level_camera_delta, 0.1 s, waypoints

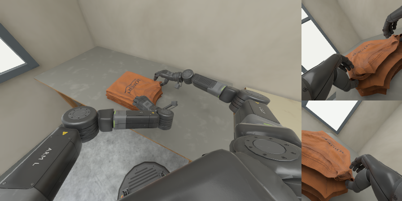R 62 488 583, -45 85 27, -74 -52 43, 39, tips 15 19 124, 21 74 125, 4 74 125, -12 74 122, -28 76 109. L -44 489 370, -29 85 44, 60 52 -61, 38, tips 15 -20 124, 21 -73 125, 4 -73 125, -13 -74 122, -28 -76 109. Base. Head -22 48. Camera 575, 1 77 64, 100 -1 0

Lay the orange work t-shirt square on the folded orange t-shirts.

R500500500499500499499t500501500i500500500m500500500r500500500l500499500 L499500498500500500502t500501500i500500500m500500500r500500500l500500500 B500501500
